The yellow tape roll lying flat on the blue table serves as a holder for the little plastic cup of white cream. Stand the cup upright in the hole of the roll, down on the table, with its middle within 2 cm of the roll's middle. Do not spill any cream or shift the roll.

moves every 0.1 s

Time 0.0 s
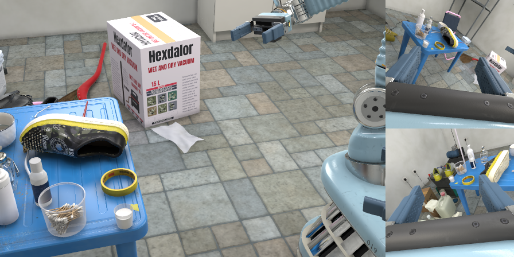C533 R536613535432507427429520568094e641575547 L570614390415507552548470583094e669574412

R500499500500500500462 L501499500
R498500496
R494503490501500499500
R487507480503500498500
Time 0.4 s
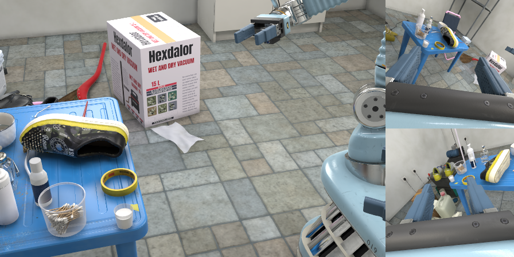C533 R534615532432508427430520568056e641575547 L570614390415507552548470583094e669574412

R481511469504501498500 L500498500
R477513461505501497500
R475513457507501496500
R473513455508501495500
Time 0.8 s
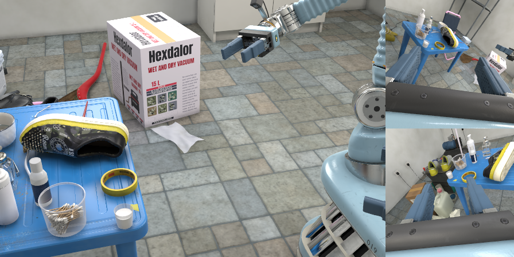C533 R524620516432518429431518570056e636575549 L570614390415507552548470583094e669574412

R473513454509501494500
R473513453510501494500
R474512454510501494500
R474512455510502494500
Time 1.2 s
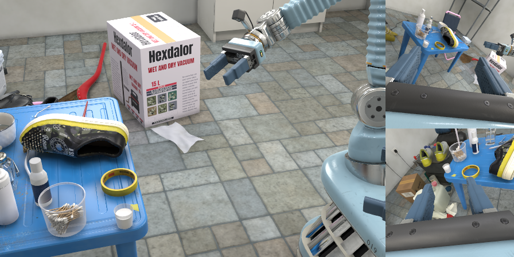C533 R513626497434533433433514573056e625575551 L570614390415507552548470583094e670574412

R474512455510502493500
R477511459510501494500
R481508468508501496500
R484506473506501497500
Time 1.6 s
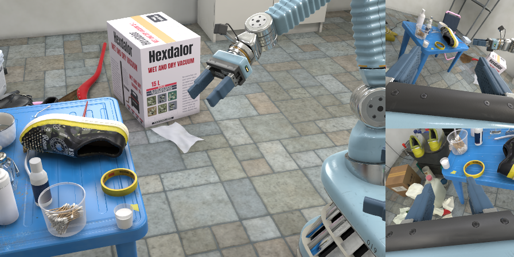C533 R504631482436547439435510576056e610576551 L570614390415507552548470583094e670574412

R484506474505501496500
R483507472506501496500
R481509471506501496500
R480511469507501496500
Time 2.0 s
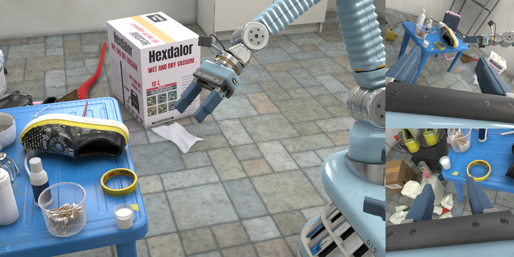C533 R496636470439555444436508577056e597578546 L570614390415507552548470583094e670574412

R477515466508501496500e472502454
R475517461509502495500e473504442
R473520459509502495500e474508437
R472522462508501496500e475514438
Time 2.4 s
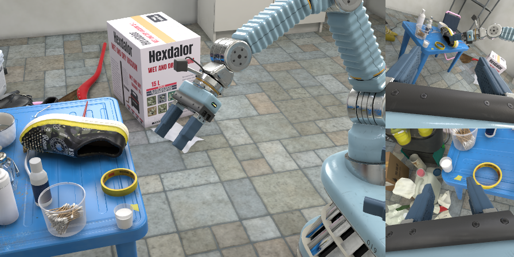C533 R485644454442566452438502578056e586580525 L570614390415507552548470583094e670574412

R473524465506501497500e477518441
R474525469504501497500e479522447
R477524475e480523459
R481522480501500500500e481522473
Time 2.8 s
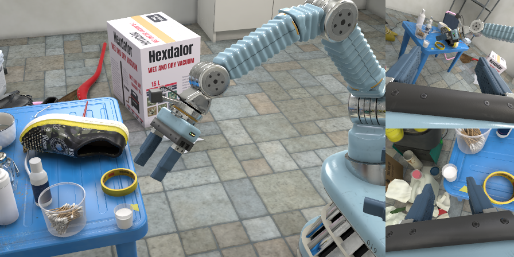C533 R475654442444571456438500579056e577589504 L570614390415507552548470583094e670574412

R484519485
R487515490
R491511494
R494507496
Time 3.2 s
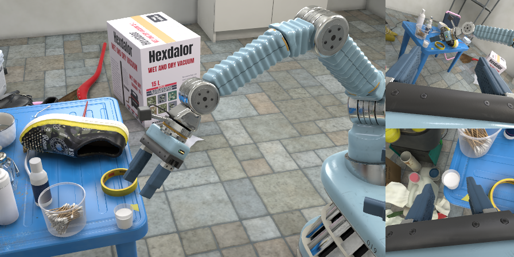C533 R470660437444571457438500579056e572595499 L570614390415507552548470583094e670575412

hold
hold
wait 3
R501497501
hold
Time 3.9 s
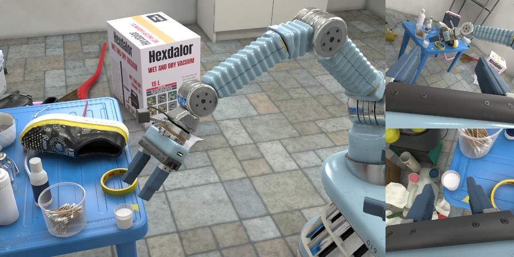C533 R470661437444571457438500579056e571596498 L570614390415507552548470583094e670575412

hold
hold
R498502499
R495507497
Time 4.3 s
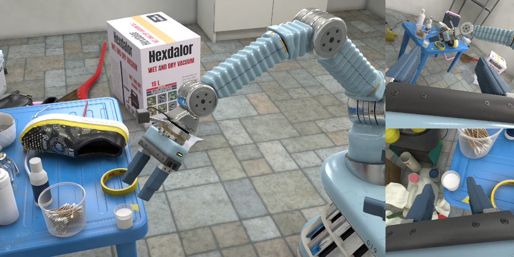C533 R469661437444571457438500579056e571596498 L570614390415507552548470583094e670575412

R491513495
R489515493
R490515493
R491512493
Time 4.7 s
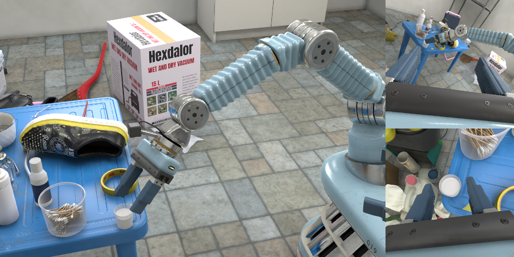C533 R465668434444571457438500579056e566602495 L570614390415507552548470583094e670575412

R493509495
R494508496
R496505497
R497503498
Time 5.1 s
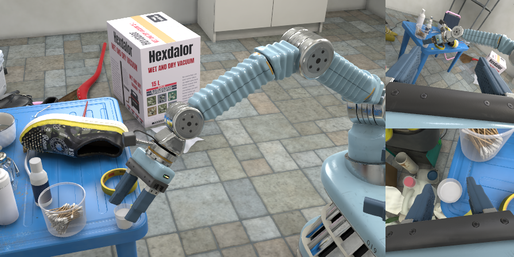C533 R463671432444571457438500579056e564606493 L570614390415507552548470583094e670575412

R498501499
hold
hold
hold
R501498500500500500497
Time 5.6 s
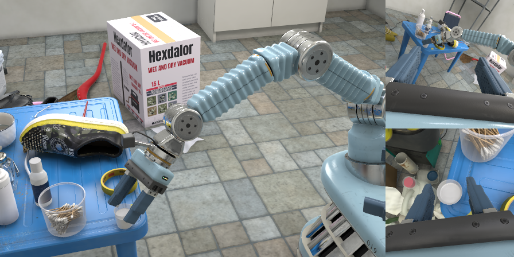C533 R462672432444571457438500579056e563607493 L570614390415507552548470583094e670575412

R501498500500500500496
R501498501500500500497
hold
R500498501500500500497
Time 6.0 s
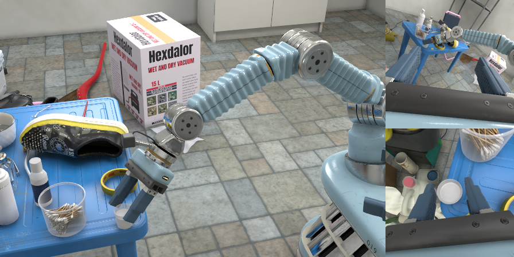C533 R462672432444571457438500579047e563607493 L570614390415507552548470583094e670575412

hold
R500498500499500500497
hold
R501498501500500500497
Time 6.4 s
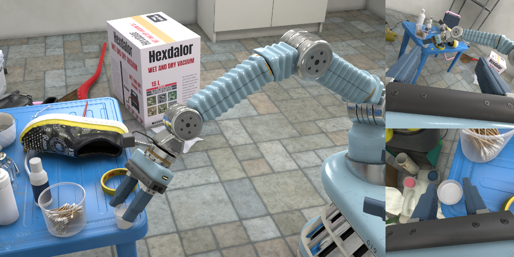C533 R462672432444570456438500579041e563607493 L570614390415507552548470583094e670575412

hold
R500499501500500500497
hold
hold
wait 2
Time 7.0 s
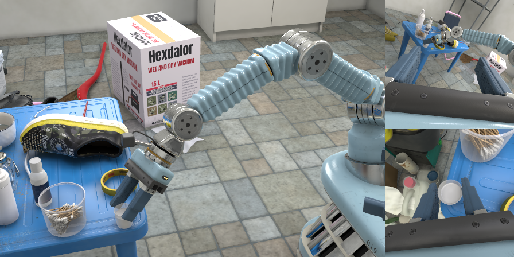C533 R462672432444571456438500579040e563607493 L570614390415507552548470583094e670575412

R502494502
R503488505
R502480510
R500476517500501500500
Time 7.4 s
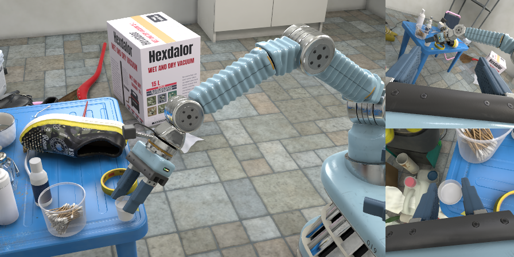C533 R463667434444571457439500579040e564604494 L570614390415507552548470583094e670575412

R495476528500505500500
R491478537500510500500
R489483540500514500500
R489488540500517500500e511494490
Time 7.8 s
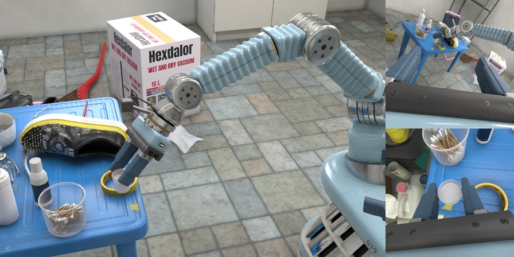C533 R459660449438571465451500587040e568599497 L570614390415507552548470583094e670575412

R489493537500516500500e510498485
R490495534500513500500e506501486
R492499530500509500500
R494502524500505500500
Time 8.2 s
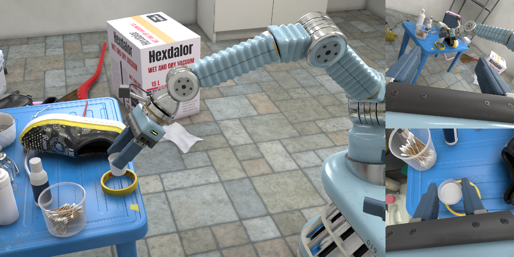C533 R456659462434571476466501594040e570598493 L570614390415507552548470583094e670574412

R496503517
R498503511
R500502505
hold
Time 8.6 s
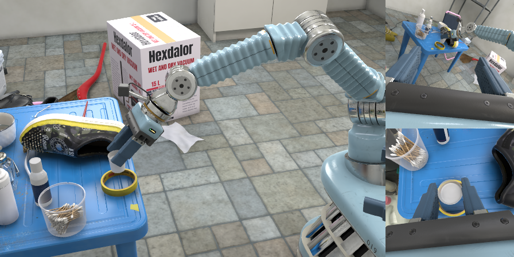C533 R455660466434571476467501594040e569598496 L570614390415507552548470583094e670574412

hold
hold
R500503500
R500509500
R500514501
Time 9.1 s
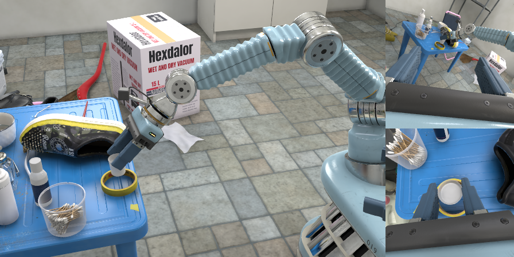C533 R455663466434571476467500594040e569599496 L570614390415507552548470583094e670574412

R501514501
R501513501
R501512501
R500510501
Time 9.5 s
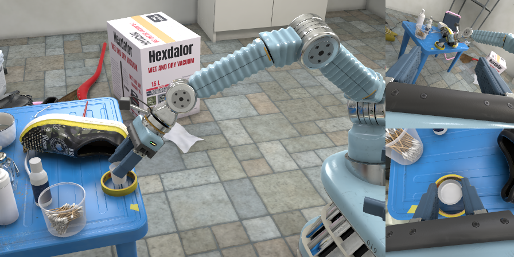C533 R455669466434571476467500594040e567600496 L570614390415507552548470583094e670574412

R500507500
R500505500
R501503500
R501501501
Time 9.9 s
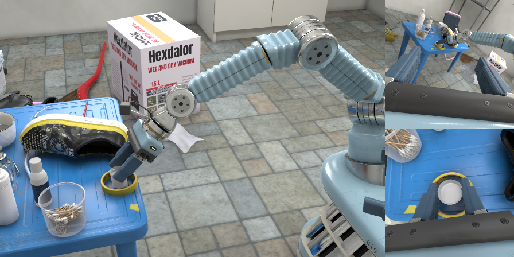C533 R455672466434571476467500594040e567601496 L570614390415507552548470583094e670574412

hold
R500499501
hold
hold
R500499501500501500526
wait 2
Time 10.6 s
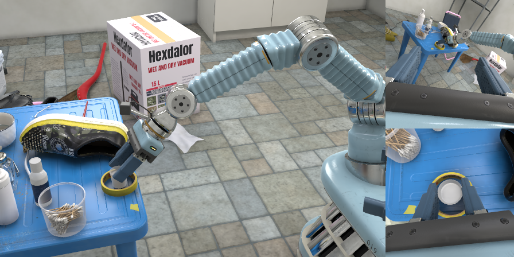C533 R454672466433571477467500595040e567601495 L570614390415507552548470583094e670574412

hold
hold
hold
R501498500
hold
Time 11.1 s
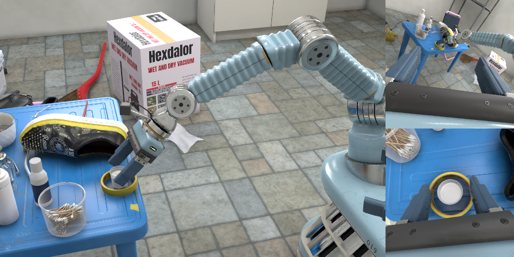C533 R455672466433571477468500595066e567601495 L570614390415507552548470583094e670574412

R502496501
R504491502
R508484503
R513476504
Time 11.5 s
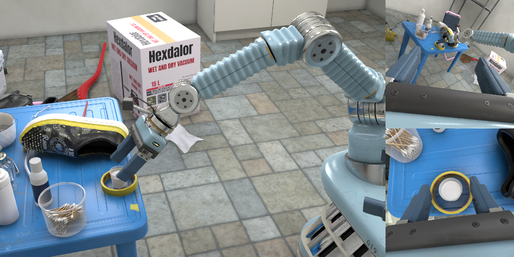C533 R457668466433571477467500595066e569599496 L570614390415507552548470583094e670574412

R518470507
R523466508
R526467509e529478503
R526469509e528480503
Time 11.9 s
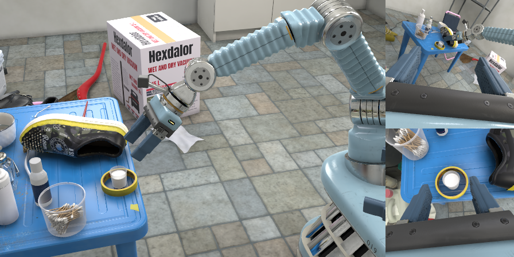C533 R466655470433571477467501595066e579590498 L570614390415507552548470583094e670575412

R523475508
R519480507
R515485506
R510489504
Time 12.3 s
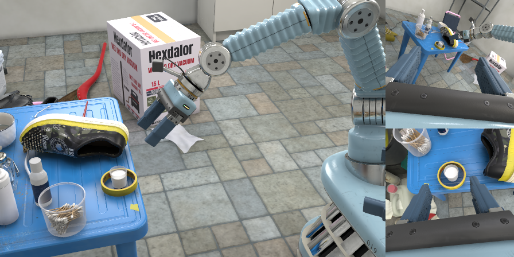C533 R473648472433571477468501595066e587584501 L570614390415507552548470583094e670575412

R506493503
hold
hold
hold
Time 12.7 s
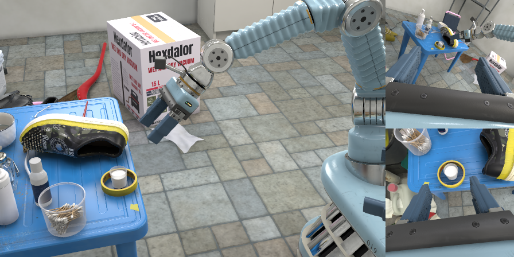C533 R474647473433571477467500595066e589583501 L570614390415507552548470583094e670575412

hold
hold
hold
hold
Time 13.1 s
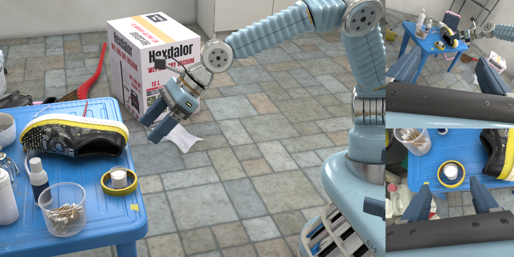C533 R474647473433571477468500595066e589583501 L570614390415507552548470583094e670575412

hold
hold
hold
hold
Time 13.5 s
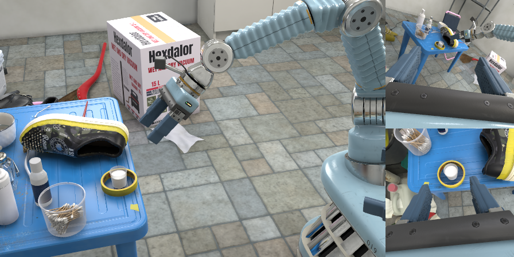C533 R474647473433571477468500595066e589583501 L570614390415507552548470583094e670575412

done
